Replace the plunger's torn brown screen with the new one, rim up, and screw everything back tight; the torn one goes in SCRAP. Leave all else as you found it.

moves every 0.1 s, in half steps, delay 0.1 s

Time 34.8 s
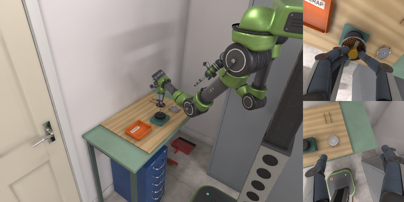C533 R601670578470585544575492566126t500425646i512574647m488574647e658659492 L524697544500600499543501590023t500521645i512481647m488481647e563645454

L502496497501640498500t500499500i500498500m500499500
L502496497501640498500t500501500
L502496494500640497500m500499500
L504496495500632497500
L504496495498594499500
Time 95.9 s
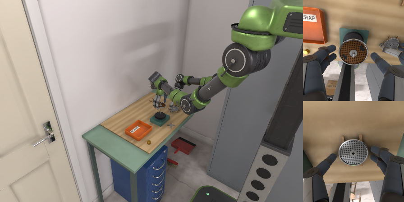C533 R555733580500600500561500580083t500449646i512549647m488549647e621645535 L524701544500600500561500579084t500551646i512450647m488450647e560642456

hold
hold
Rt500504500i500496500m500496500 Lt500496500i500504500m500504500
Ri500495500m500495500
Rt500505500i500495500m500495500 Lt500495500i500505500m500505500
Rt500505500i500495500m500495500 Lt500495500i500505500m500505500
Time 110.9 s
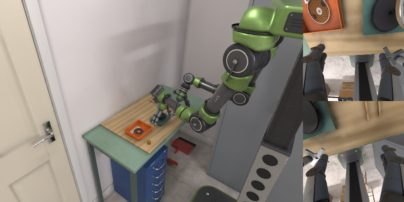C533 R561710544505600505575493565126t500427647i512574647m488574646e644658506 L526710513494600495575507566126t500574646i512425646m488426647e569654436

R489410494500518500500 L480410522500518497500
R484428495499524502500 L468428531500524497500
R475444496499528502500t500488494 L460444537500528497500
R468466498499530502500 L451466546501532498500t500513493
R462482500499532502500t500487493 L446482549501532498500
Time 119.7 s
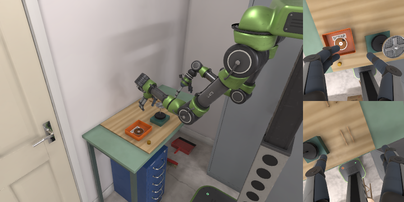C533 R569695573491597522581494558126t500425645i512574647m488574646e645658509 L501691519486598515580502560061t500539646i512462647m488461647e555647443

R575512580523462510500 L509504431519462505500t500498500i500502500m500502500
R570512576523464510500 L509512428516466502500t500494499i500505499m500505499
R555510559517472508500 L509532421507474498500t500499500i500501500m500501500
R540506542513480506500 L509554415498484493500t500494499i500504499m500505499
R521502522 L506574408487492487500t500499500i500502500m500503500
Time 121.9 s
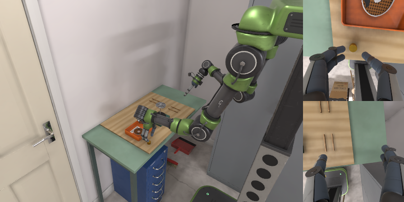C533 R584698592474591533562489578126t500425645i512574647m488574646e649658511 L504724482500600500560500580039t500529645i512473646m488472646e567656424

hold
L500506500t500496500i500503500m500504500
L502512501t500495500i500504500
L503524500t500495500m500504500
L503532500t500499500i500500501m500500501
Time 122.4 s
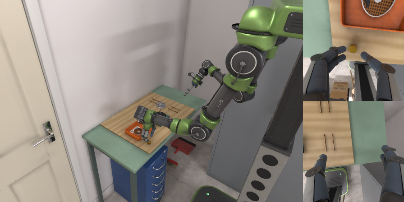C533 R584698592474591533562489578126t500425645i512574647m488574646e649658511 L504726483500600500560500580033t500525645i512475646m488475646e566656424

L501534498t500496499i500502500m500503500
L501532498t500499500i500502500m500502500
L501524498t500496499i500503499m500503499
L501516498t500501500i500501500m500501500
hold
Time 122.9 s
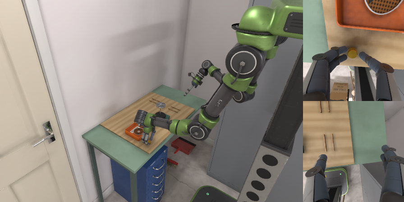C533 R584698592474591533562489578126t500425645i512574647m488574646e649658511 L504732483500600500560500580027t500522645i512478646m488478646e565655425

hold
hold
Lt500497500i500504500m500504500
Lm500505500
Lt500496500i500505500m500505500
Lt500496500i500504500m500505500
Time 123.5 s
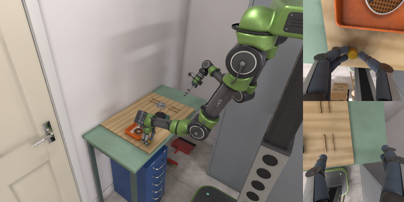C533 R584698592474591533562489578126t500425645i512574647m488574646e649658511 L504733483500600500560500580023t500521645i512481646m488481647e565655425

Li500504500m500505500
Lt500501500i500505500m500500499
Lm500500499
Lt500498499i500501499m500503499
Lt500492498i500503499m500507499
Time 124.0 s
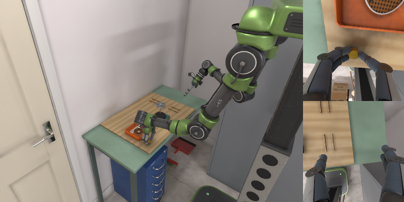C533 R584698592474591533562489578126t500425645i512574647m488574646e649658511 L504733483500600500560500580019t500521645i512485647m488483646e565655425

Lt500491498
Lt500491497i500505498m500507498
L501496498i500506498m500508497
L501492498
L501478498
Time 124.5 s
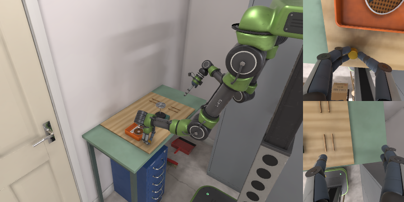C533 R584698592474591533562489578126t500425645i512574647m488574646e649658511 L504733483500600500560500580016t500518645i512485646m488484647e565655425

L503460500
L503438505500498500500
L509422515500496500500t500492497m500509497
L513414536500488500500t500490497i500507498m500510497
L521412557500482500500t500489496i500508497m500511496
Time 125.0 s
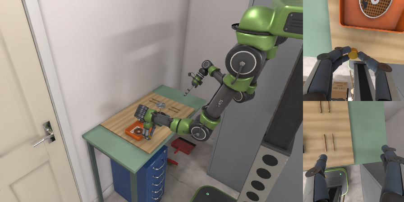C533 R584698592474591533562489578126t500425645i512574647m488574646e649658511 L505722484500600500559500581016t500518645i512485646m488484647e567656424

L527418582500474500500
L533422597500470500500
L535426607500468500500i500508497
L537428611501466498500
L537430611503466500500
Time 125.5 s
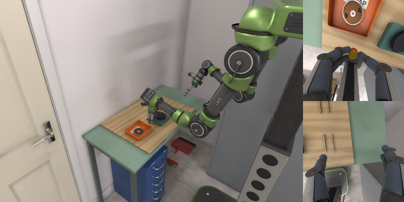C533 R584698592474591533562489578126t500425645i512574647m488574646e649658511 L511705503500600499542501591016t500518645i512486646m488484647e568655429

L535434610503464500500
L534444601502464501500
L534454593500462500500
L529470579500460500500
L523482567503458500500
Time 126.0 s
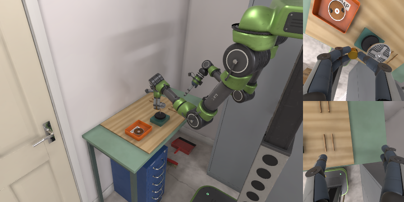C533 R584698592474591533562489578126t500425645i512574647m488574646e649658511 L518693526500600499516501599016t500518645i512486646m488484647e566652440

L519494556503456500500
L517498549502456501500t500491497i500506497
L517500546502458501500t500493498i500505498m500509497
L516502541502462501500
L513504536500470500500
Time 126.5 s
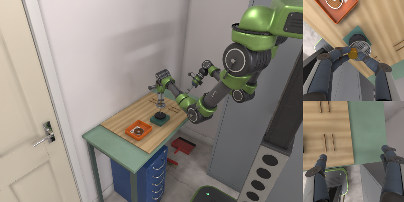C533 R584698592474591533562489578126t500425645i512574647m488574646e649658511 L522692539500600500484500599016t500518645i512486646m488484647e567650447

L510504529500480500500
L506504518500488500500
L505504509
hold
hold
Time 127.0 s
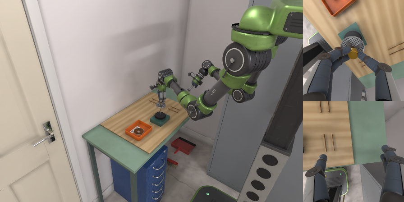C533 R584698592474591533562489578126t500425645i512574647m488574646e649658511 L524693544500600500471500596016t500518645i512486646m488484647e568648451

hold
hold
hold
L501498496
L501498493
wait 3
L501498498
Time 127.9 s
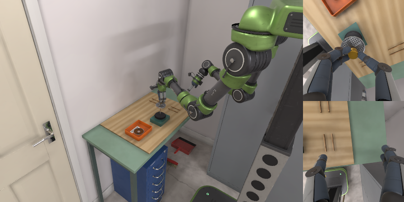C533 R584698592474591533562489578126t500425645i512574647m488574646e649658511 L524693544500600500471500596016t500518645i512486646m488484647e568648450

L501502498
L501506498
L500508497
L500510497
L500510497
L501508498
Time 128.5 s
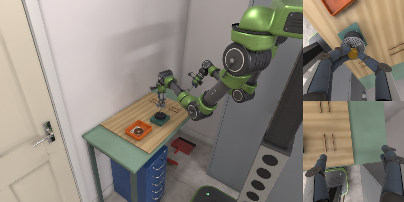C533 R584698592474591533562489578126t500425645i512574647m488574646e649658511 L524695544500600500471500596016t500518645i512486646m488484647e568648450

L501504498i500504499m500510496
hold
L501500496
hold
R500498497
hold
L500500497500502500500t500491497i500505498m500510496
L501500498500512500500
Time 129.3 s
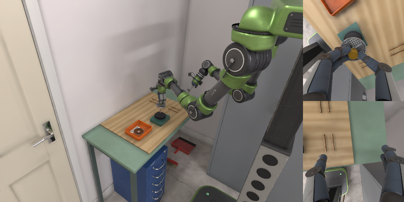C533 R584698592474591533562489578126t500425645i512574647m488574646e649658511 L524696544500600500472500596016t500518645i512485646m488485646e568648450

L501500498500528500500
L502500497500562500500
L502500497500596500500m500511496
L502500497500622500500t500490496i500506498
L502500497501630498500t500489496i500507498m500512495
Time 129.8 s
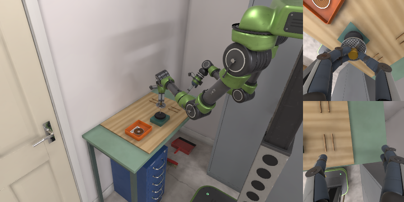C533 R584698592474591533562489578126t500425645i512574647m488574646e649658511 L524696544500600499511501599016t500518645i512486646m488485646e566647451

L502500497501632498500
L502498497501632498500
L502498497501634498500
L502498497501634498500
L501498496501632498500
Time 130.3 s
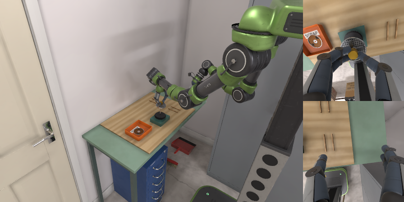C533 R584698592474591533562489578126t500425645i512574647m488574646e649658511 L524696543499600500589501545015t500518645i512486646m488485646e557638461

L502498494500624497500
L504498495498588499500
L504498495498546499500
hold
hold
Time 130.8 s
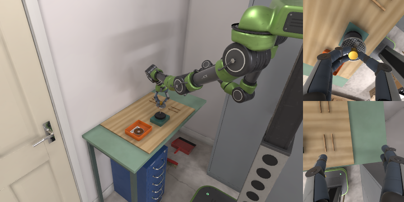C533 R584698592474591533562489578126t500425645i512574647m488574646e649658511 L525696543500600499598500479015t500518645i512486646m488485646e551624474

hold
L500498497500500500500t500492498i500505499m500509497
L500500497500494500500t500497499i500502499m500503499
L501500498502456501500t500501500i500499500m500499500
L500500497502410501500t500502500i500498500m500498500
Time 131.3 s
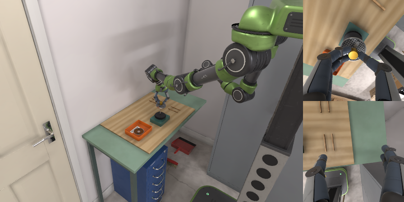C533 R584698592474591533562489578126t500425645i512574647m488574646e649658511 L524696543500600499598500480017t500519645i512486646m488484646e551623474

L500500497502376501500t500502500i500497500m500498500
L500498497501362498500
L501498498501360498500m500499500
L501498498501360498500t500499500
L501498498503362500500t500500499i500497500m500498500
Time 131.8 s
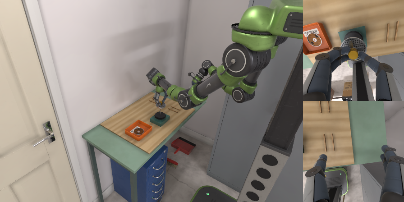C533 R584698592474591533562489578126t500425645i512574647m488574646e649658511 L524696544500600499575501566022t500521645i512483646m488482646e557638461

L501498498502362501500t500501500m500498500
L501498498502362501500m500498500
L500498500502368501500
L500498500504406501500i500499500
hold
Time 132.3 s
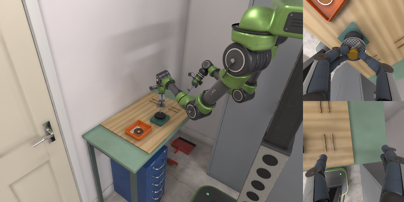C533 R584698592474591533562489578126t500425645i512574647m488574646e649658511 L524696544500600499484501599025t500522645i512480646m488480646e567647451

hold
hold
hold
L501498496t500497500i500503500m500504500
L501498496498498499500t500496500i500504500
Lt500496500m500504500
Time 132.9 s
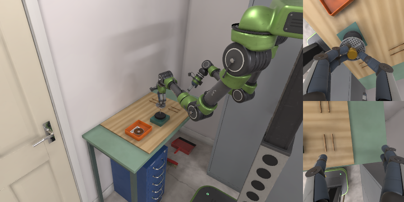C533 R584698592474591533562489578126t500425645i512574647m488574646e649658511 L524696544500600501472499596023t500520645i512481646m488481646e568648450

L500498497500500500500t500496500i500504500m500505500
L500498497500504500500t500501500i500504500m500499500
L500498497500512500500t500496499i500502499m500503499
L502500497500550500500t500491497i500505498m500507498
L502500497500592500500t500489495i500506497m500508497
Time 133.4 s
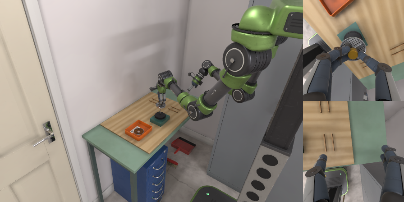C533 R584698592474591533562489578126t500425645i512574647m488574646e649658511 L524696544500600500475500597018t500518645i512483646m488483647e568648450

L502498497500624500500t500490496i500507498m500508497
L502498497501634498500i500508498m500509497
L502498497501638498500t500489497m500510497
L502498497503638500500t500489496i500509497
L502498497501638498500
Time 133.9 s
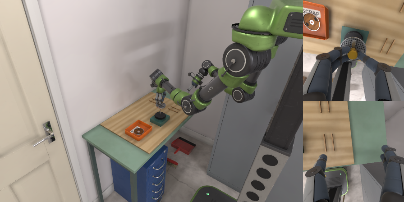C533 R584698592474591533562489578126t500425645i512574647m488574646e649658511 L524696543500600499561501579016t500517645i512484646m488484646e561643456

L502498497501638498500
L502498497500638497500
L504496495500630497500
L504496495500592497500
L504496495501548498500
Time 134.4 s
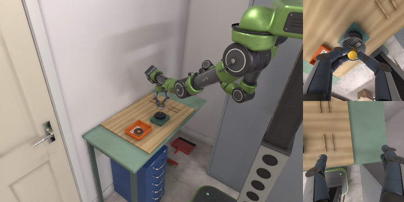C533 R584698592474591533562489578126t500425645i512574647m488574646e649658511 L524696543500600500600500491015t500517645i512484646m488484646e552628471

L501496496500516500500
hold
hold
hold
hold
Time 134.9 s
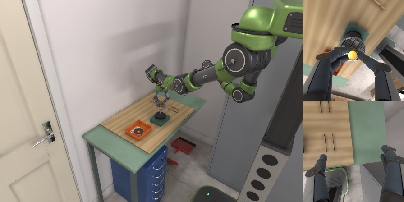C533 R584698592474591533562489578126t500425645i512574647m488574646e649658511 L524696543500600499597500478015t500517645i512484646m488484646e551624474

hold
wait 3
Lt500494498i500504498m500505498
L501496496500494500500t500501500i500501500m500501500
L501496498500454500500t500502500i500499500m500499500
L500498500502410501500t500502500i500497500m500497500
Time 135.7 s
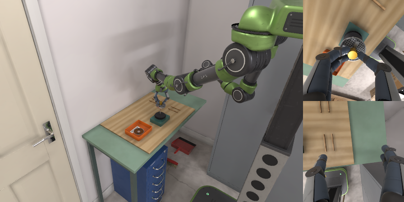C533 R584698592474591533562489578126t500425645i512574647m488574646e649658511 L524696543500600499598500480018t500518645i512483646m488483647e551624474

L500498497502376501500t500502500
L501498496503364500500
L501498496501360498500m500499500
L501498498501360498500
L500498500501360498500
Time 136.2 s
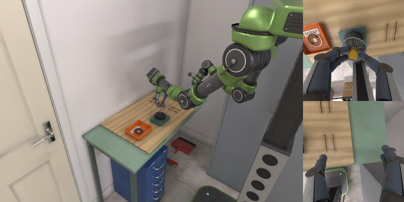C533 R584698592474591533562489578126t500425645i512574647m488574646e649658511 L524696544500600499575501566023t500521645i512481646m488480647e557638461

L500498500502362501500
L500498497502362501500i500499500m500499500
L500498497502368501500t500501500
L501498498504406501500
hold
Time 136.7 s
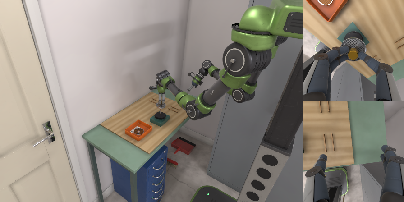C533 R584698592474591533562489578126t500425645i512574647m488574646e649658511 L523696544501600499484501599024t500521645i512480646m488479647e566647451

hold
L500498497500498500500i500499500
hold
Lt500497500i500503500m500505500
Lt500496500i500504500
